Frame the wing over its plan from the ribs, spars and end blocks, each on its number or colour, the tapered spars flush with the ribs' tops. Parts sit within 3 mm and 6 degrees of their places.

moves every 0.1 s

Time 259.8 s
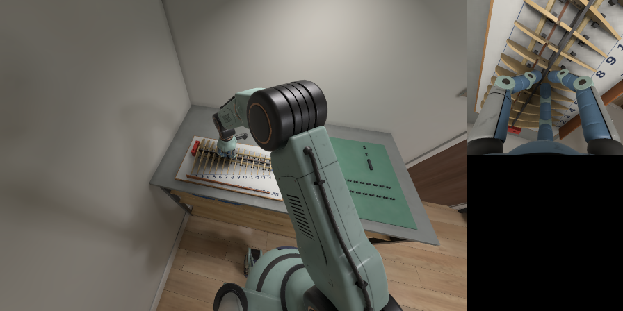C557 R491668364502600505477505403012t500485647i512507646m488508646e518547303

hold
R500495499
R499486498
R494482487t500497500i503502500m496502501
R487485470500499500500
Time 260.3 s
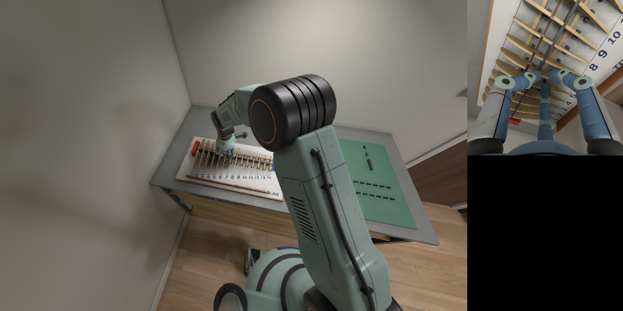C557 R489662360502600505477506403016t500484647i514508647m486508646e518543300

R481492455
R477497448m499500500
R477500448
R479502451500499501500
R484504461
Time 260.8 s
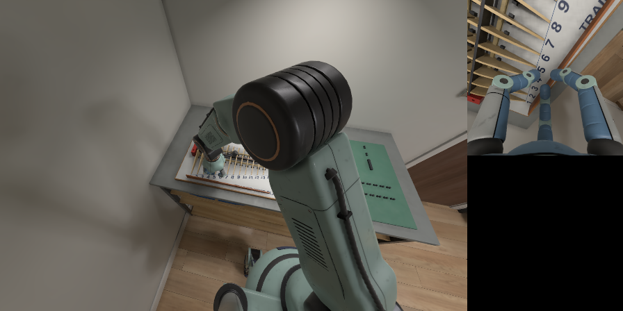C557 R477661333501600506479506402019t500483647i515509647m485509647e512533288

R489508474
R494508486
R498505494
R500501499
hold
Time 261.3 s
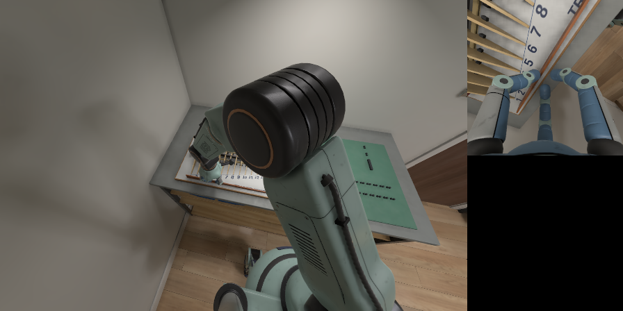C557 R475664328501600506479506402019t500483647i515509647m485509647e509532285

hold
R500508501
R500515500
R500517500
R500515500
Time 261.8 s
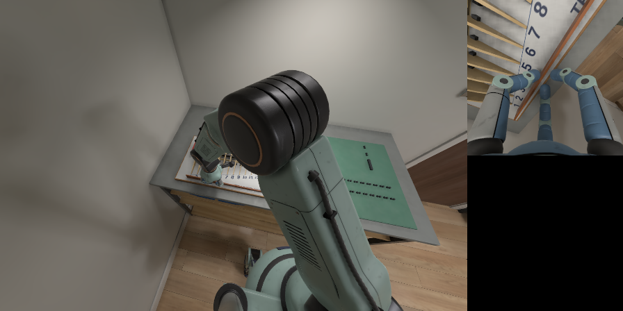C557 R475670328501600506479506402019t500483647i515509647m485509647e508535287

R500513500
R500512499
R500507500
hold
hold
Rt500506500i495497500m505497500
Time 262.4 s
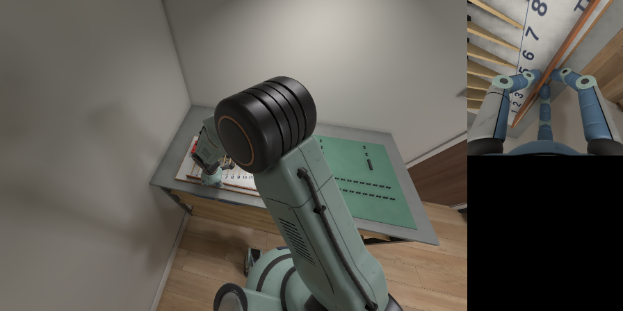C557 R475674328501600506479506402019t500483647i515509647m485509647e506538289

hold
Rt500506500i495497500m505497500
Rt500506500i494497500m505497500
Rt500501499i494497499m505497499
Ri499499499m506496499
